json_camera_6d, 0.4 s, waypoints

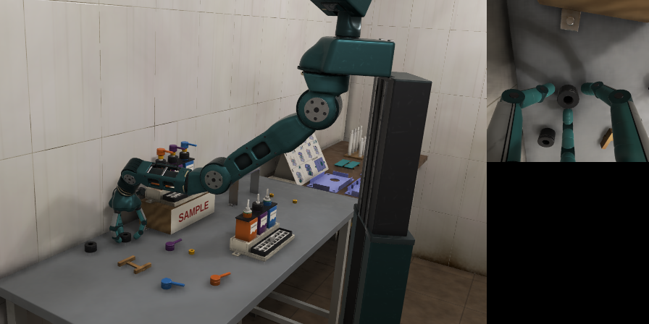R -378 232 1583, -6 96 28, 60 26 -76, 50, tips 0 -33 152, 29 17 153, -29 16 152. Base. Camera 702, 6 -96 -28
{"arm": {"position": [-0.378, 0.232, 1.583], "rotation": [0.797, -0.119, 0.592, 0.601, 0.256, -0.757], "gripper": 0.050, "thumb": [0.000, -0.033, 0.152], "index": [0.029, 0.017, 0.153], "middle": [-0.029, 0.016, 0.152]}, "base": [0.000, 0.000, 0.000]}

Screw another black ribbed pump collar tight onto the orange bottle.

{"arm": {"position": [-0.378, 0.232, 1.583], "rotation": [0.797, -0.119, 0.592, 0.601, 0.257, -0.757], "gripper": 0.040, "thumb": [0.000, -0.028, 0.152], "index": [0.025, 0.014, 0.153], "middle": [-0.025, 0.014, 0.152]}, "base": [0.000, 0.000, 0.000]}
